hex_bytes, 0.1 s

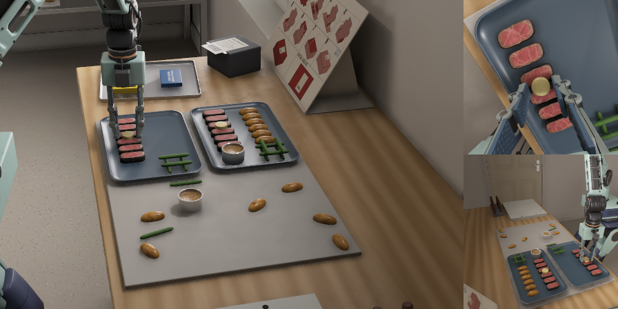R -240 841 1596, -1 100 0, 100 1 6, 38. Base. Camera 894, 0 50 87, 100 0 0

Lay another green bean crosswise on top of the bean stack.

7D580B78D800801838B8A800800800
